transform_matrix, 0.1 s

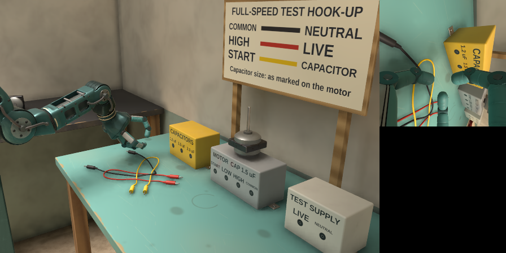R -37 559 908, 28 73 -63, 70 29 65, 32, tips 0 -24 136, 21 12 137, -21 12 137. Base. Camera 978 85 1341, -80 51 -32, 54 84 0
matrix: -0.656 0.701 0.281 -0.037 0.623 0.292 0.726 0.559 0.427 0.651 -0.628 0.908; gripper: 0.032; thumb: 0.000 -0.024 0.136; index: 0.021 0.012 0.137; middle: -0.021 0.012 0.137
base: 0.000 0.000 0.000

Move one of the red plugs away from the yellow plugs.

matrix: -0.853 0.497 0.161 -0.024 0.402 0.428 0.810 0.563 0.333 0.755 -0.564 0.909; thumb: 0.000 -0.024 0.137
